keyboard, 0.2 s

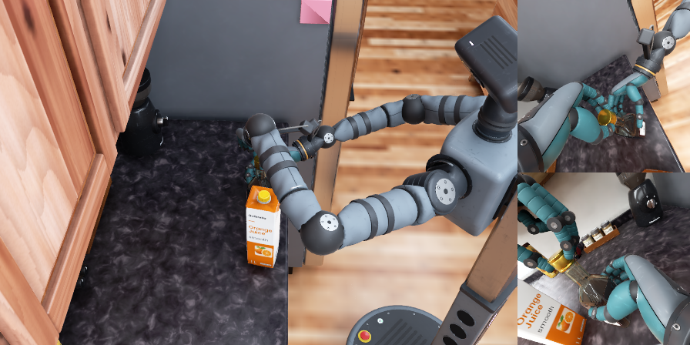R 4 1019 913, -41 34 -85, -90 0 44, 55, tips 15 5 124, 20 75 126, 4 76 126, -13 75 122, -28 71 109. L 6 918 904, 0 100 0, 13 0 -99, 24, tips 16 -25 124, 24 -63 125, 6 -64 125, -10 -41 57, -22 -41 52. Camera 1116, 0 73 68, 100 0 0

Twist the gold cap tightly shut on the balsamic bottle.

R> x15 L> e20 x15 ring 0 -1 -1
